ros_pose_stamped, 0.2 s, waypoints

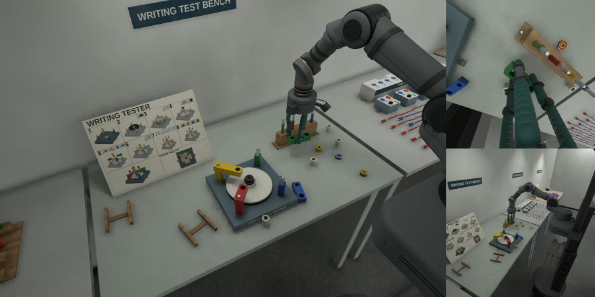R 636 -25 87, 0 0 -100, 98 -17 0, 41. Base. Camera -19 559 786, 70 -28 -66, -43 -90 -7
pose: {position: {x: 0.6362, y: -0.0252, z: 0.0872}, orientation: {x: -0.766, y: -0.643, z: -0.001, w: 0.001}}
gripper: {position: 0.0407}
base: {forward: 0.0000, left: 0.0000, turn_left: 0.000}

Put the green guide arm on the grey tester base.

pose: {position: {x: 0.6356, y: -0.0252, z: 0.1335}, orientation: {x: -0.818, y: -0.575, z: 0.003, w: 0.002}}
gripper: {position: 0.0344}
base: {forward: 0.0000, left: 0.0002, turn_left: 0.000}
